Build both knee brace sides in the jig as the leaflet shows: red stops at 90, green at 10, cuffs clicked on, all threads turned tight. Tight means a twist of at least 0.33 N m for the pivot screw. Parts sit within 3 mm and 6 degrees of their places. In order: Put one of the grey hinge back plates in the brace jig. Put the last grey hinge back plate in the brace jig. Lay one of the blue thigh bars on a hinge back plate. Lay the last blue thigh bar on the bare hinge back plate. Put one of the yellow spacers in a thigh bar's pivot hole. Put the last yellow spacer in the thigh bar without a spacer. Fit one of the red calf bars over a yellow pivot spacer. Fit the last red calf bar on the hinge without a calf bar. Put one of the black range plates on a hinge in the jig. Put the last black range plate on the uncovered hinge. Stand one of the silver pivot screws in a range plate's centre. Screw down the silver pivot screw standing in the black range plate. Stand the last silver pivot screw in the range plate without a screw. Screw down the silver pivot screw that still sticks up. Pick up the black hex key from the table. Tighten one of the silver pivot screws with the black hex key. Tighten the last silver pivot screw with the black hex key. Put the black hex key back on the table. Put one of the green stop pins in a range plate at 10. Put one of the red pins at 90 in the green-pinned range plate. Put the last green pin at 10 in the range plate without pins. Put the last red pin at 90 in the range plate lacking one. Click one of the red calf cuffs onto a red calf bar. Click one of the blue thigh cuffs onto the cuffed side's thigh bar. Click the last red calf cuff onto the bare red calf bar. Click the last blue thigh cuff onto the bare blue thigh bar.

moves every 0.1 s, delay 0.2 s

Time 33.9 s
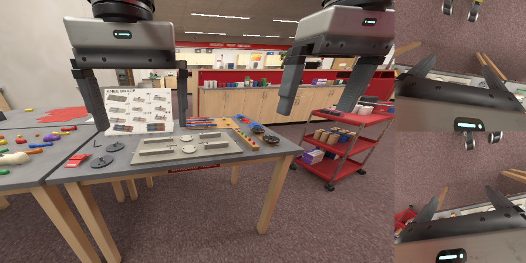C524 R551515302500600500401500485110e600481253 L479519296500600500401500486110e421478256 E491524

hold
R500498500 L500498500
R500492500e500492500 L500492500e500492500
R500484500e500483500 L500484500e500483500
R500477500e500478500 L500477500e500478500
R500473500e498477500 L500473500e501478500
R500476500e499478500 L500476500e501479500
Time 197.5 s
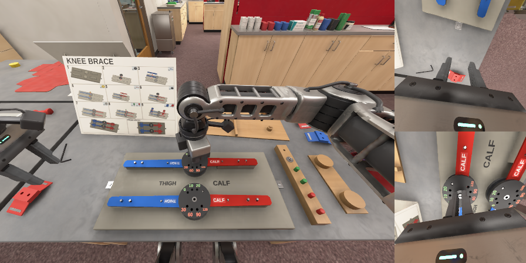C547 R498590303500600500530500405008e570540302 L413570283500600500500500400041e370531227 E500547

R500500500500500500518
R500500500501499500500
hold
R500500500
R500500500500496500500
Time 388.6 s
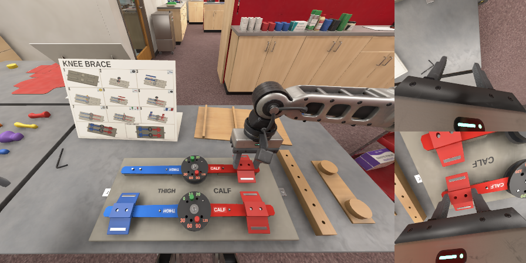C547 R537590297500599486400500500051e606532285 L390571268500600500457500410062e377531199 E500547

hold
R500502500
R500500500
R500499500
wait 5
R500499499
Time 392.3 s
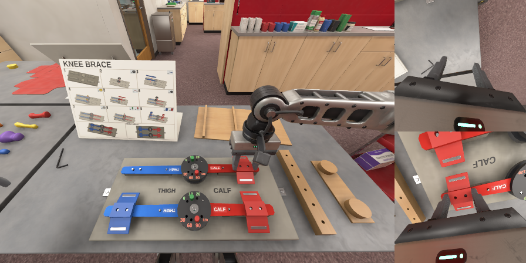C547 R537593297501599486400501500051e606533286 L390571269500600500457500410062e377531199 E500547

R499498500
R499496500
hold
hold
hold
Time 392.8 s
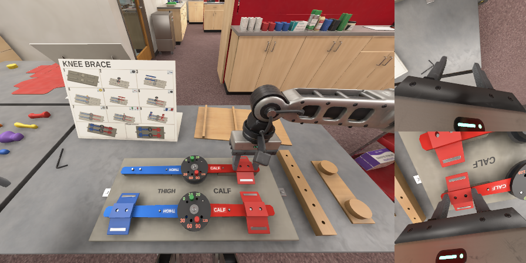C547 R537592296502599486400502500051e606532285 L390571268500600500457500410062e377530199 E500547

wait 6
R500501500
R500503500
R500503500
hold
hold
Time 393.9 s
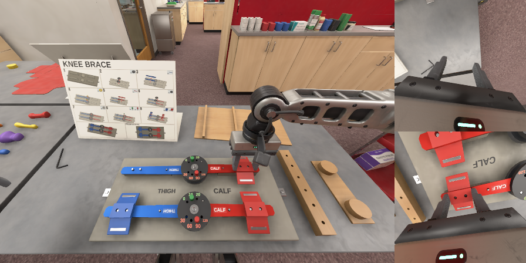C547 R537593297501599486400501500051e606533285 L390572268500600500457500410062e377530199 E500547

R500501500500500500511
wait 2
R500500500
R500499500
R500496500
R500489500
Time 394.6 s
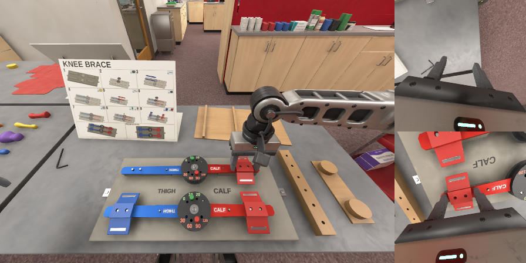C547 R537593297501599486400501500062e606533285 L390572268500600500457500410062e377530199 E500547

R500478500
R508478510503510499500
R525489526509527496500
R536498537513539495508
R539500540514543495500
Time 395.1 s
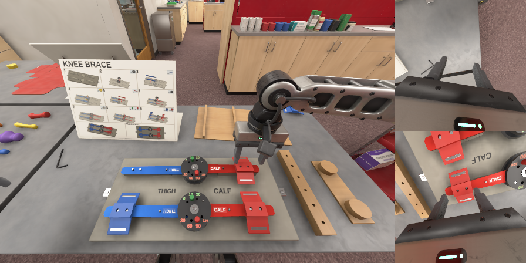C547 R542585302502600492402503519062e609529282 L390572268500600500457500410062e377530199 E500547

R539500541515543497500
R539500541516542500500e514497480
R539499540517542502500
R539499540518542504500
R539499540518542507500
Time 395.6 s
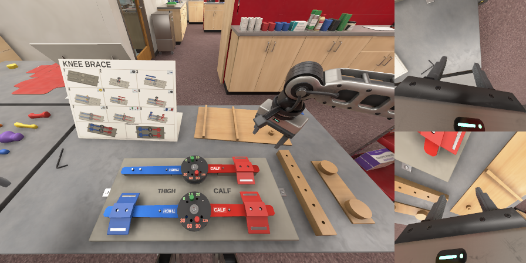C547 R563585324508598517446490584070e617528272 L390571268500600500457500410062e377530199 E500547

R540499540518541509500
R539499541519540511500
R538499540519539513500
R539498540520538515500
R539498540521537516500
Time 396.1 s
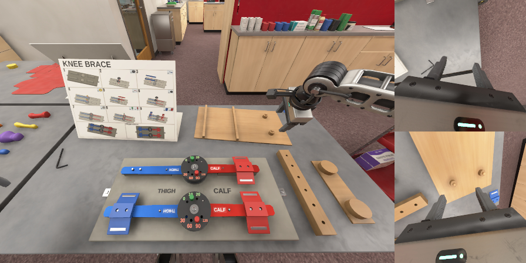C547 R585584346513590541523457587070e621531266 L390571268500600500457500410062e377530199 E500547

R538498540521536519500
R538498540521535521500e499506501
R538498540521534523500e497505505
R538497540522532524500
R537498539523530525500
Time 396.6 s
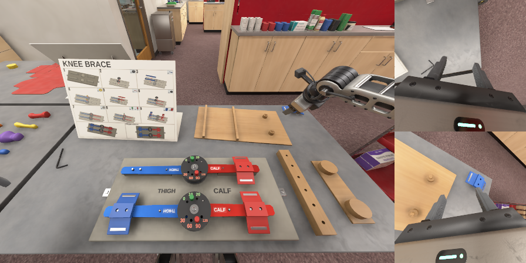C547 R606582367519576562584455530070e621534266 L390571268500600500457500410062e377530199 E500547

R537499539523528527500
R531505533519523524500
R522515524514516517500
R512520514509509511500
R504519507505504505500
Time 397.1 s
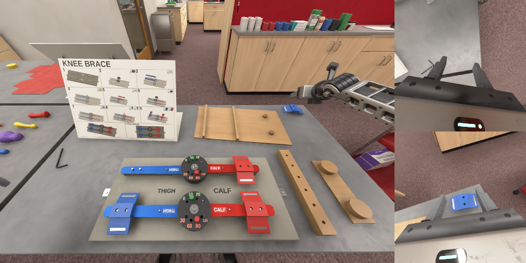C547 R625584386522559577597494476070e616541272 L390571268500600500457500410062e377530199 E500547

R500513503
R499506501500500500500
hold
hold
hold
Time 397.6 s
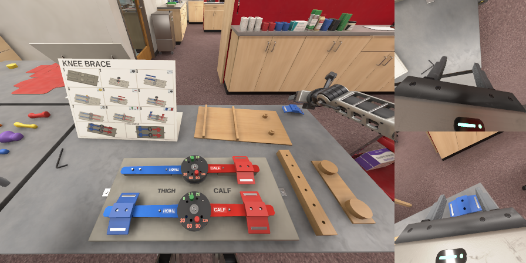C547 R626590387523557579596500473070e614544273 L390571268500600500457500410062e377530199 E500547

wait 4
R501501502500500500460
R501502506500500500460
R502504511500500500460
R503506514500500500473
R503509515
R503512514
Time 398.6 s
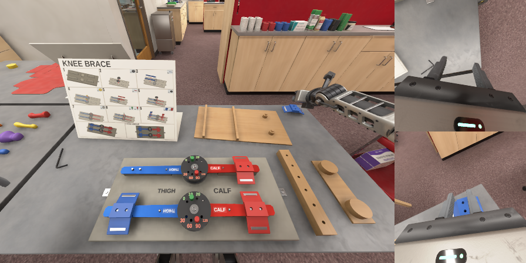C547 R626591391522557579596500473027e610545278 L390571268500600500457500410062e377530199 E500547

R502514509
R501515504
R500512501
R500508500
R500503497
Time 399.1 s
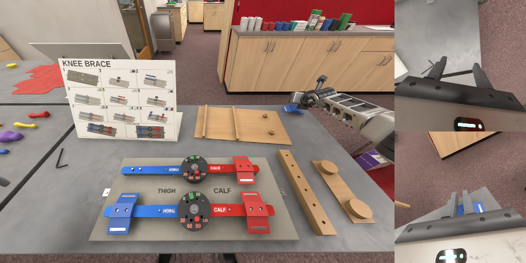C547 R627598396522557579596500473013e603548284 L390571268500600500457500410062e377530199 E500547

R498501493
R498500486
R497501479
R496501473
R495501470
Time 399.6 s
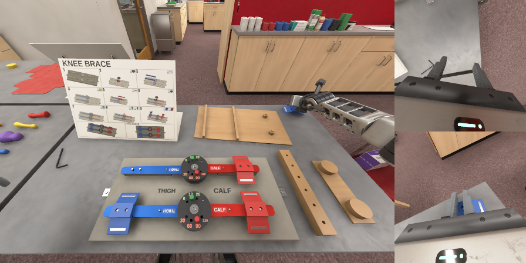C547 R627600391523557579596500473013e610549277 L390571268500600500457500410062e377530199 E500547

R495500469e521495473
R495500469e519492473
R495500470
R494501469
R494501469
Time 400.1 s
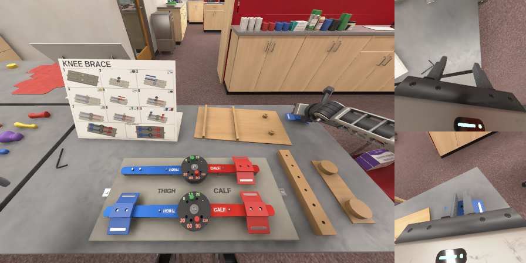C547 R624599375523557579596500473013e621546262 L390571268500600500457500410062e377531199 E500547

R495501470
R496501473
R496501477
R497501484
R498502490
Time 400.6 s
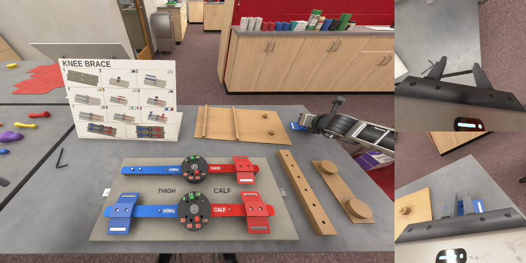C547 R621599359523557579596500473013e626542249 L390571268500600500457500410062e377530199 E500547

hold
hold
hold
R500498500
R500492500
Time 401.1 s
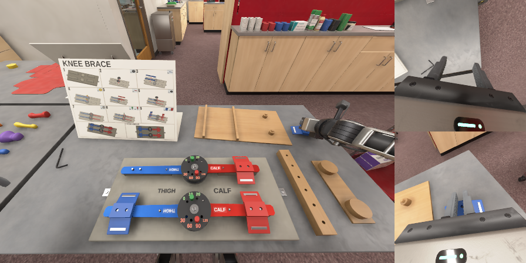C547 R620599355523557579596500473013e627542248 L390571268500600500457500410062e377530199 E500547

R501478500
R501469500499501502500
R500475498495509513500
R499487495489518525540
R498496493486526532540
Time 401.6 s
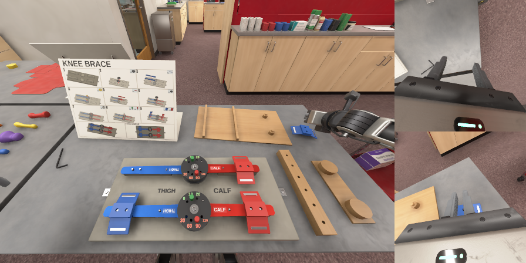C547 R621589355522562576594507467013e628537246 L390571268500600500457500410062e377530199 E500547

R497502491483530533540
R497504490482534531522e492503525
R497504490481536527500e490503528
R497503490480538523500e487504532
R497503490479539520500e485503533
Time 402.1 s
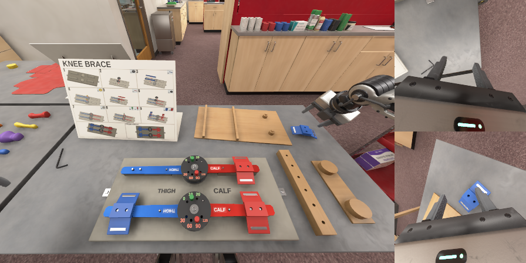C547 R619589350512590541546532417068e625539256 L390571268500600500457500410062e377530199 E500547

R498502491480537515500
R498501491482532510500
R498500493486522506500
R499500496491513503500
R500500499496506501500
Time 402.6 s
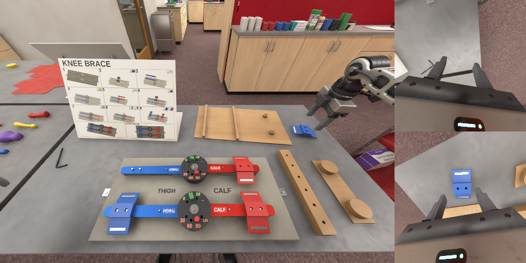C547 R618590345501600504482504402068e617539271 L390571268500600500457500410062e377530199 E500547

hold
hold
hold
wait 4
R500503500500501500500
R500507500
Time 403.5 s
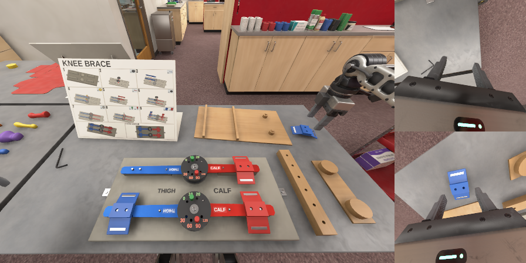C547 R618590345500600500477500403068e616539273 L390571268500600500457500410062e377530199 E500547

R499514501500502500500
R499519502500502500500
R500521502500502500500
R500520501
R499516501
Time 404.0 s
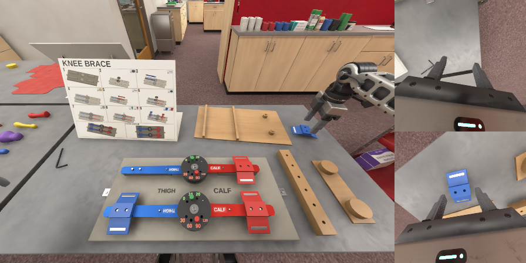C547 R618597346500600500473500404068e615542273 L390571268500600500457500410062e377530199 E500547

R500510500
hold
hold
R500500500500500500460
R500500500500500500460
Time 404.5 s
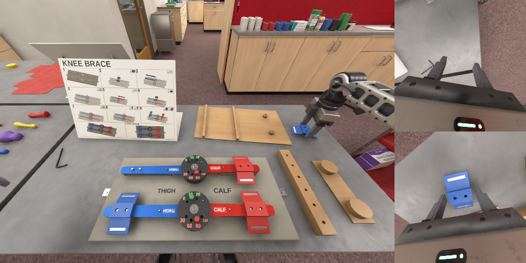C547 R618602346500600500473500404068e614544274 L390571268500600500457500410062e377530199 E500547

R500500500500500500460
R500500500500500500490
R500500500500500500490
R500500500500500500490
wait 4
R500497500
R500493500
R500483500
R500472500
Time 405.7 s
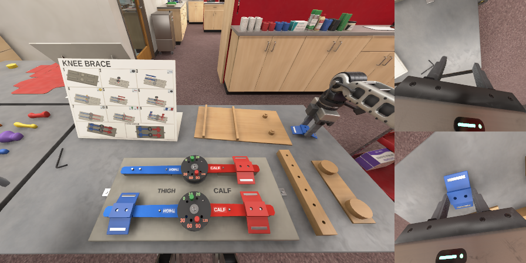C547 R618601346500600500473500404051e614543274 L390571268500600500457500410062e377530199 E500547

R498457500
R495447499500498500500
R483454495500494500500
R468469490500490500500
R454485486499486500500
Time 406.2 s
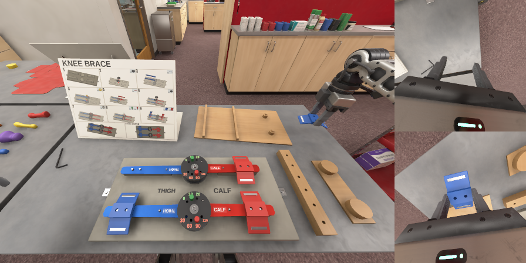C547 R616581345500600501475501403051e616536273 L390571268500600500457500410062e377530199 E500547

R444495484499482500500
R439501482499480500500
R438502482500480501500
R438502482499481501500
R437501482499481501500
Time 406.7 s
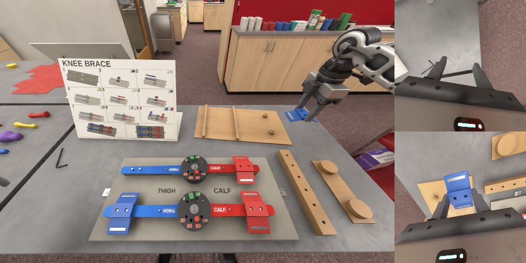C547 R588575337501600501506501400051e616537273 L390571268500600500457500410062e377530199 E500547

R437501482500480500500e485500518
R438501482500480500500e482494521
R438500482499480501500e478492524
R439500482499480501500e475491525
R439500482500481501500e470494526
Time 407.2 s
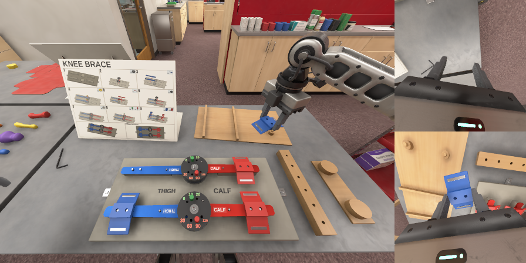C547 R555576327501600501541500409051e607537284 L390571268500600500457500410062e377531199 E500547

R439500482500481500500e463499527
R439500482500480500500e460493526
R439500482500480501500e456488524
R439500482499481501500e453493521
R439500483499481500500e448498518
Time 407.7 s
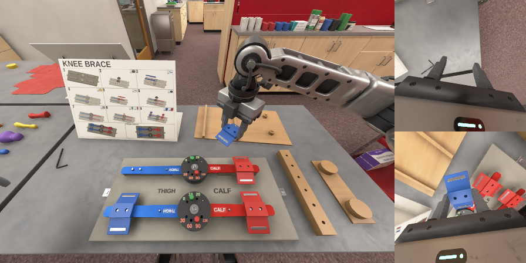C547 R521576317501600501572500431051e586532298 L390571268500600500457500410062e377531199 E500547

R439500483500481500500e444499514
R439500482501480501500e445497509
R439500482500480501500
R439500482500481501500
R439500482500481501500
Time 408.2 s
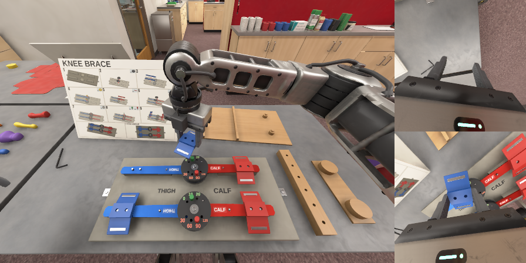C547 R488576308501600500592499462051e556531305 L390571268500600500457500410062e377530199 E500547

R441501483500481501500
R447508485500483500500
R457518488501486500500
R474530493501492501500
R489537498500497501500
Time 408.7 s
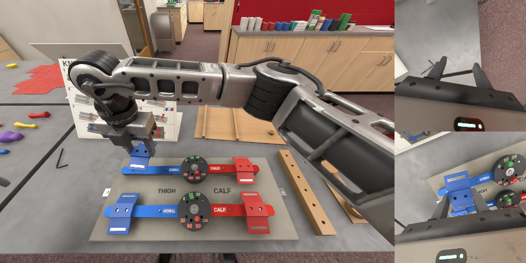C547 R457578299501600500600499495051e526530298 L390571268500600500457500410062e377530199 E500547

R497531501
R500520500
R500510500
hold
hold
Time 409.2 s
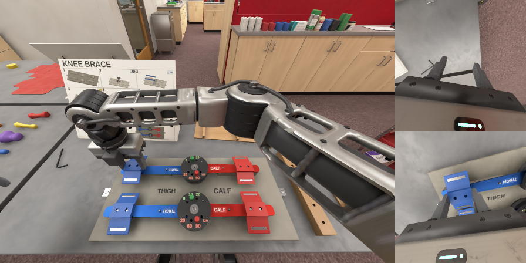C547 R452593297501600500600499500051e524537297 L390571268500600500457500410062e377530199 E500547

hold
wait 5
R501500501500499501500
hold
R501501500
R500502499501500500500
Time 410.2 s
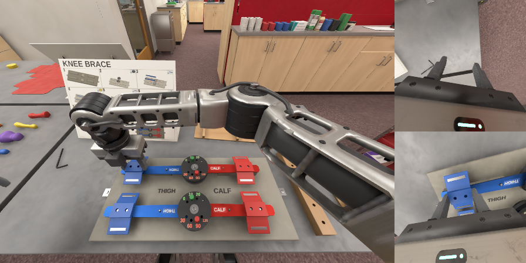C547 R452593298500600500600500501051e524537297 L390571268500600500457500410062e377530199 E500547

R500503500
R500503500
R500502500
hold
hold
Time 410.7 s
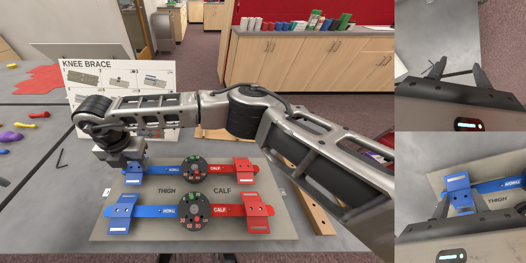C547 R452594297500600501600500501051e524537297 L390571268500600500457500410062e377530199 E500547

R500503500
R500506500
hold
hold
hold
R500505500
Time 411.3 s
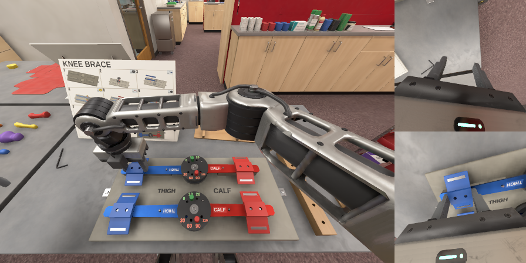C547 R452596297500600501600500501051e524538297 L390571268500600500457500410062e377530199 E500547

R500507500
R500510500
R500512500
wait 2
R500506500
R501500500
R500498500
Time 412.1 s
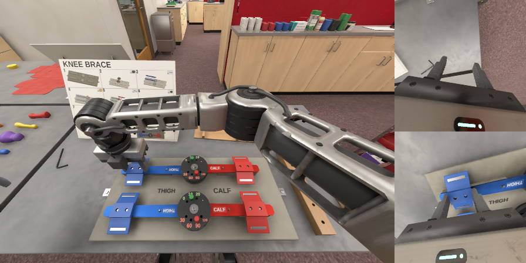C547 R452596297500600501600500501051e524538297 L390571268500600500457500410062e377530199 E500547

R500496500
R500496500
hold
hold
hold
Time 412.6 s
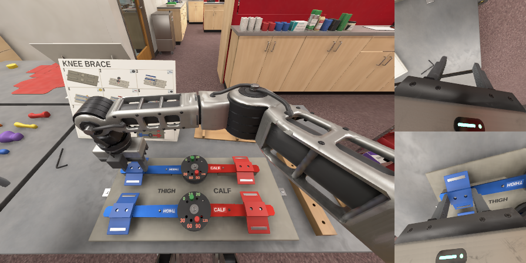C547 R452595297499600501600501501051e525538297 L390571268500600500457500410062e377531199 E500547

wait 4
R500502500
R500504500
hold
hold
R500501500500500500511
hold
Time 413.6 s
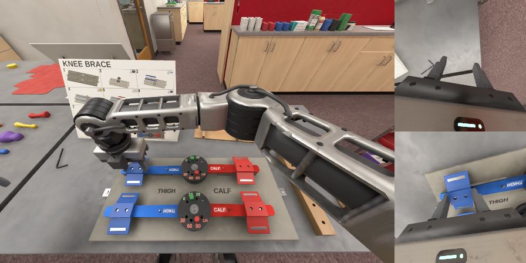C547 R452596297500600501600500501051e524538297 L390571268500600500457500410062e377530199 E500547

hold
R500500500
hold
R500498500
R500494500
R500483500
R503474500
